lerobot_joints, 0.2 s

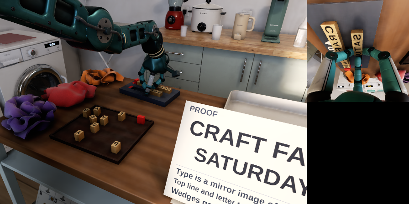R joints 0 57 31 -11 -55 -133, 712 24 40, 5 29 -95, -79 60 15, 19, tips 0 -19 153, 18 10 153, -12 7 150. Torso joints 689. Base. Camera 1 -355 406, 79 39 -47, 45 -89 2
{"j1.pos": 0.2, "j2.pos": 56.9, "j3.pos": 30.5, "j4.pos": -11.0, "j5.pos": -54.6, "j6.pos": -132.9, "grip.pos": 13, "thumb_x.pos": 0.0, "thumb_y.pos": -18.5, "thumb_z.pos": 152.6, "index_x.pos": 17.9, "index_y.pos": 10.3, "index_z.pos": 152.6, "middle_x.pos": -11.8, "middle_y.pos": 6.8, "middle_z.pos": 149.5, "t1.pos": 689.4, "forward.pos": 0.0, "left.pos": 0.0, "turn_left.pos": 0.0}

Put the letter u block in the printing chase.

{"j1.pos": 0.3, "j2.pos": 57.1, "j3.pos": 30.0, "j4.pos": -11.1, "j5.pos": -54.3, "j6.pos": -132.9, "grip.pos": 3, "thumb_x.pos": 0.0, "thumb_y.pos": -13.9, "thumb_z.pos": 150.1, "index_x.pos": 10.4, "index_y.pos": 6.6, "index_z.pos": 149.5, "middle_x.pos": -11.6, "middle_y.pos": 7.0, "middle_z.pos": 149.5, "t1.pos": 689.4, "forward.pos": 0.1, "left.pos": 0.0, "turn_left.pos": 0.0}
